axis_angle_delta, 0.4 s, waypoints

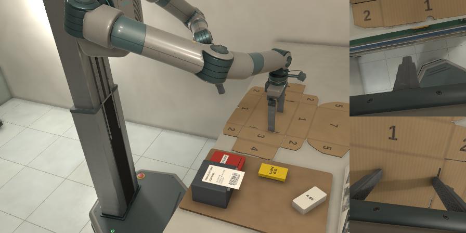R 665 35 15, 2 0 -100, -20 -98 0, 128. L 415 207 26, 30 -7 -95, -20 -98 0, 0. Base. Camera 678 -1174 843, -29 78 -55, 96 28 -10

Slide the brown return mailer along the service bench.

right position: -3.2 0.3 -1.0; rotation: 0.33 0.68 0.65 1.3; gripper: 12.8
left position: 1.1 -0.1 -2.2; rotation: -0.12 -0.99 -0.09 1.1
base: 0.0 0.0 0.0
